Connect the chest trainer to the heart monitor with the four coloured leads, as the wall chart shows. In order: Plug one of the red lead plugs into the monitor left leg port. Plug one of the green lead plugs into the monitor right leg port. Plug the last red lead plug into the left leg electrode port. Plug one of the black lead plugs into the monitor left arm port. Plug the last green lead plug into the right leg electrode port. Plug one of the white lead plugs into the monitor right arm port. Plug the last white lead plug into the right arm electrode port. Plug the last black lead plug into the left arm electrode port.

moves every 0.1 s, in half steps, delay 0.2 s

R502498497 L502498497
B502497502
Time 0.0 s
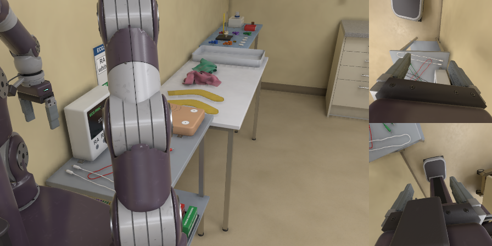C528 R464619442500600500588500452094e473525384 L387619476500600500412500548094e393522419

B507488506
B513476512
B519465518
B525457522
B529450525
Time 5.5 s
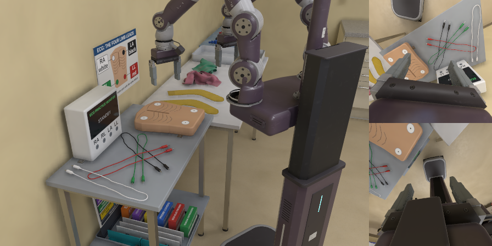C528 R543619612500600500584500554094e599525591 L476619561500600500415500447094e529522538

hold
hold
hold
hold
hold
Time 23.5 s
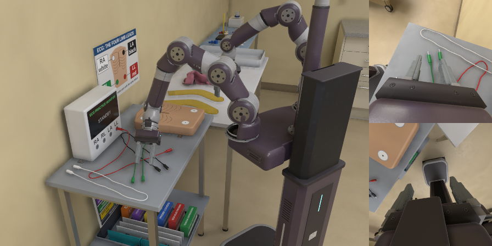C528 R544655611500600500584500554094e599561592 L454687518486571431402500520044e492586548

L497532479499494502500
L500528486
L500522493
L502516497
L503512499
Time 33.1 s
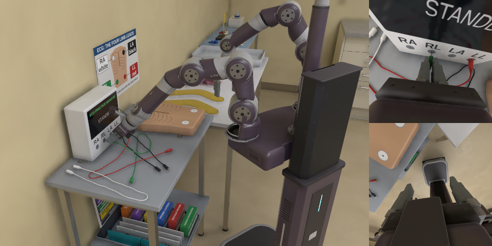C528 R543655611500600500584500554094e599561592 L413688566433571523532500595011e504602540

hold
hold
L491496503
L484496506
L477496509
L474494509
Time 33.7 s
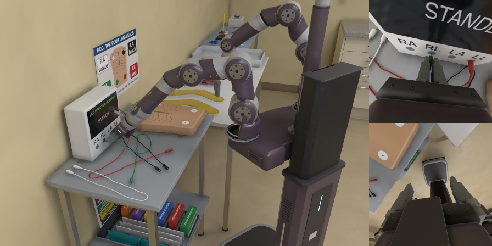C528 R544655611500600500584500554094e599561592 L412688566433571523532500595011e501602541

hold
L481494507
hold
hold
L495496504
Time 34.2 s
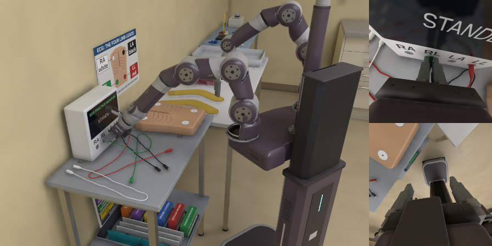C528 R544655611500600500584500554094e599561592 L410688567434572522532500595011e498601541

L502496501
L504496501
L506496499
hold
hold
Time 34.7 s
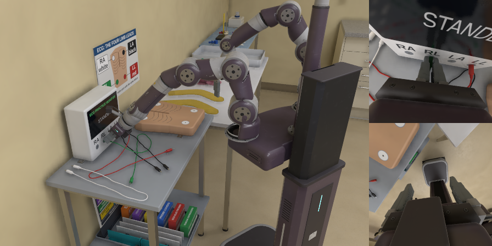C528 R543655611501600500584500554094e598561592 L410688567433571523532500595011e501602541

hold
L506496499500500500515
hold
hold
hold
L509490497
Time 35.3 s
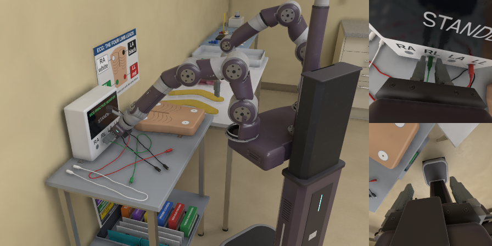C528 R543655611500600500584500554094e599561592 L410687567433571523532500595026e501602541

L524476492
L539456488498508503500
L548442486494526508500
L553442485491544513500
L557456487489560517500
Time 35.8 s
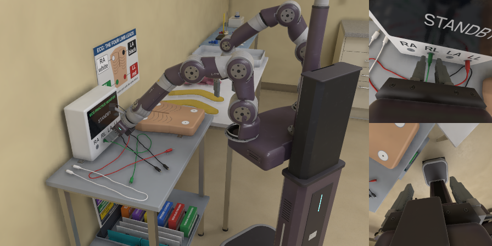C528 R543655611501600500584500554094e599561592 L417679565433569527539503592026e508595538

L560472489486570517500
L562484491486572514500
L565492493488574511500
L566498491489574509500
L566502491488572507518
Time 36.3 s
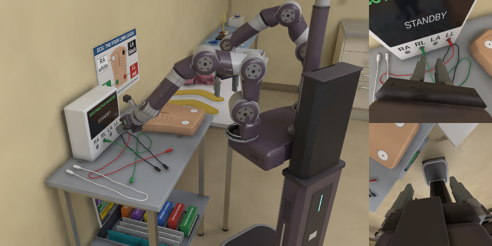C528 R543655611500600500584500554094e598561592 L431672562445565553579519558026e513587529

L565504493489572502500
L564508494488572499500
L562510493491570496500
L562512493490570493500
L562514493489568491500
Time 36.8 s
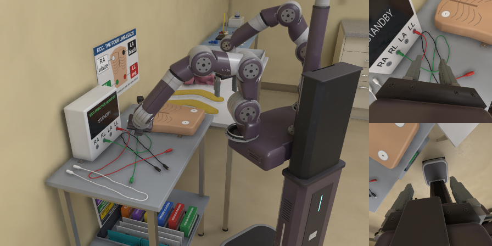C528 R543655611500600500584500554094e599561592 L449674560489570570596526489044e507588524

L563518496490566486500
L560522497491564484500
L559526498491562482500
L555530501490558479500
L548534503491550482500
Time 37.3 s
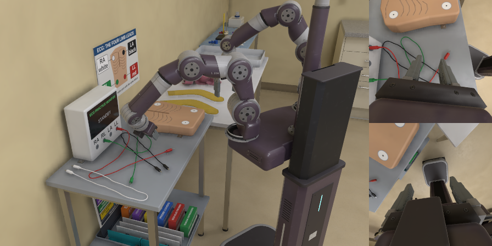C528 R543655611500600500584500554094e599561592 L463679558532574559579514440044e497593527

L539538507493538486500
L526530505495522489500
L512514503499510494500
L504500501
hold
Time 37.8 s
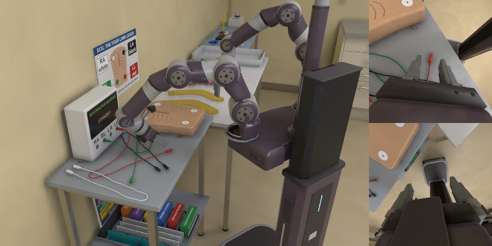C528 R543655611500600500584500554094e599561592 L472688559559571538554500416044e490602533

hold
L514514504499500502482
L525530509
L527534511500498500500
L522532507
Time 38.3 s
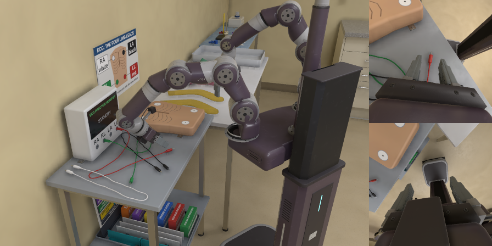C528 R543655611500600500584500554094e599561592 L474690560559571538554500416044e490603534

L514528504
L508524503499500502500
L504518501
L503512499
hold
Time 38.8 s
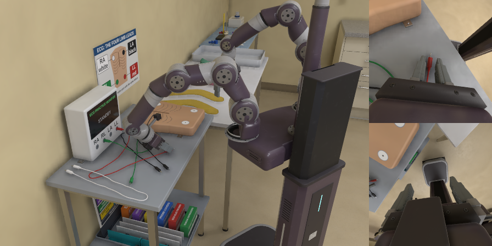C528 R543655611500600500584500554094e599561592 L478698562559571538554500416026e489606535

hold
hold
L503502499
L503500499500500500474
hold
hold
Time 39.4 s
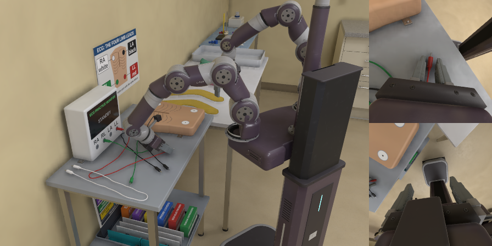C528 R543655611500600500584500554094e598561592 L478699562559571538554500416026e489607535

hold
L502496501499500502500
L503478502494494498500
L507454507487486494500
L511436519476476486500
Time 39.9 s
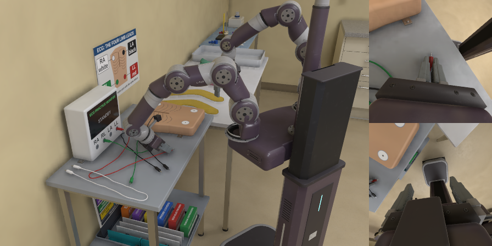C528 R543655611501600500584500554094e599561592 L478697562559571538556498417011e490605535

L517430536464466478500
L522434550459460475500
L525440560457456474500
L526448565456454473500
L528454569455454474500
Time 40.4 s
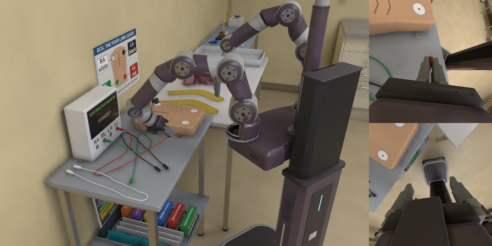C528 R543655611501600500584500554094e599561592 L482681573561572533574463445011e497593541

L529460572453454476500
L530464573455454477500
L530468573455454477500
L529470575454454479500
L529474575453454481500
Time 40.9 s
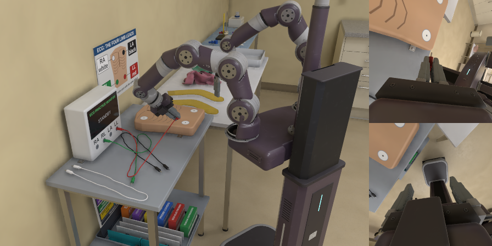C528 R543655611500600500584500554094e599561592 L489671592564572527575433501011e501587552

L531478576451452479500
L531482576453454481500
L531486576452454482500
L531490576452452482500
L531494576449452483500
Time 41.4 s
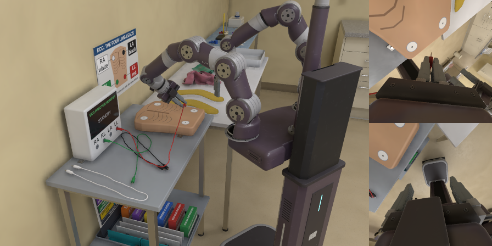C528 R543655611500600500584500554094e599561591 L496666612566572521550437559011e504587563

L529500572451454484500
L528506569450452486500
L528514567450452486500
L525522560448454487500
L519536547453458488500
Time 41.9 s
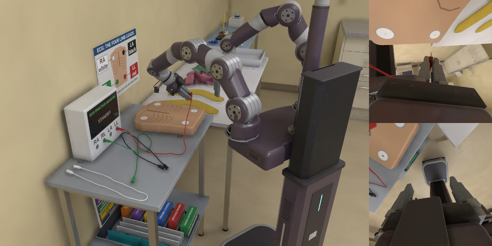C528 R543655611500600500584500554094e599561591 L504667633568571515503476597011e505594576

L515548532461464491500
L509548516477476494500
L502540504
L501522498
hold
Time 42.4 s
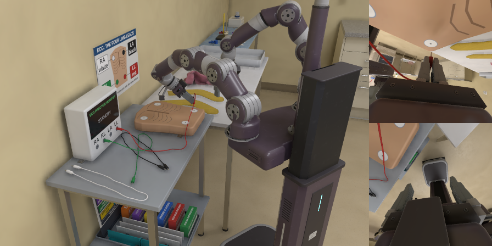C528 R543655611500600500584500554094e599561591 L506678639570571513482501598011e504604584

hold
hold
L504504493
L505510489
L504512491
L502512497
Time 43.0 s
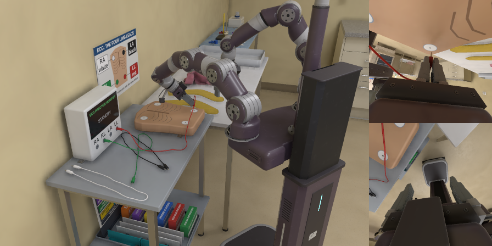C528 R543655611500600500584500554094e599561591 L507680638570571513481500598011e504604583

L503510499
L503508499
L501506498
L501506498
L503504499499500502500
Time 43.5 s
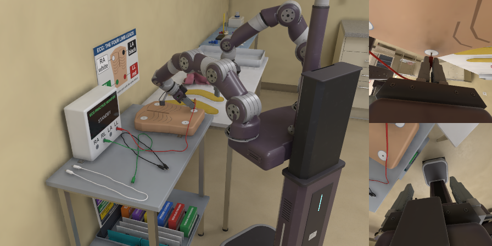C528 R543655611500600500584500554094e599561591 L507682637570571513482500598011e503606584

hold
hold
L503510499
L503518499
L504522498
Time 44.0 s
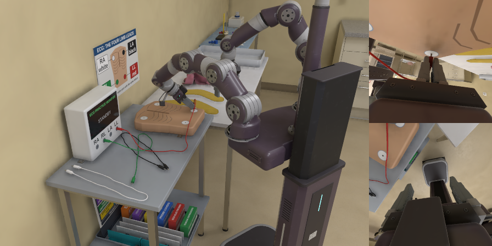C528 R543655611500600500584500554094e599561591 L507683637569571513482500598011e503607584

L504528498
hold
L504518498
hold
hold
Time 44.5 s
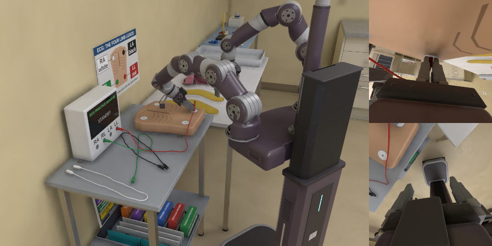C528 R544655611500600500584500554094e598561592 L507686637570570513481500598011e502609584

L503508499
L501500498
L501498498
L501496498
L501494498
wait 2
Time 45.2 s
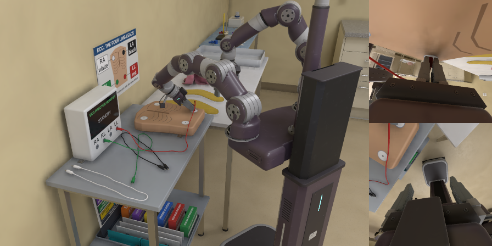C528 R543655611500600500584500554094e599561591 L507686637569571513481501598011e503608584

L503494499500500500515
hold
hold
hold
R511498505500506500500 L492490497
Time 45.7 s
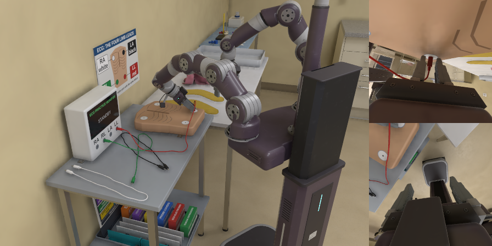C528 R543655611500600500584500554094e599561591 L507685637569571513482501598026e503607584

R528492516501518503500 L474472492
R550490529501530503500 L455450489
R572490541502534501500 L440432489
R587492551503536502500 L446432488502486494500
R596494557503536502500 L466444487505462482500
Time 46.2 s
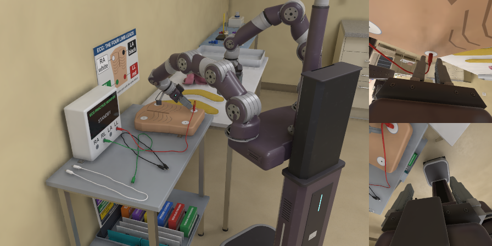C528 R551653616499600500592501540094e606559592 L499677636569571513481501598026e500606582

R603496559503536502500 L483454486506444473500
R604494560504536501500 L488462482504436469500
R604496560503534499500 L486468478501434467500
R604498560503534499500 L484472477501434467500
R605498563506534499500e517498497 L483476474500436464518e511472445
